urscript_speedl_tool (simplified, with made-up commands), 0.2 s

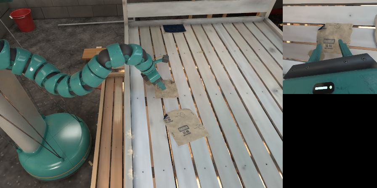R 82 660 680, 47 87 17, 34 0 -94, 55. Camera 1144, -1 73 68, 100 1 0

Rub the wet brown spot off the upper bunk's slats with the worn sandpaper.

speedl(in_tool([0.027, 0.044, 0.048, -0.26, -0.02, 0.41]), a=5)
rq_move(127)
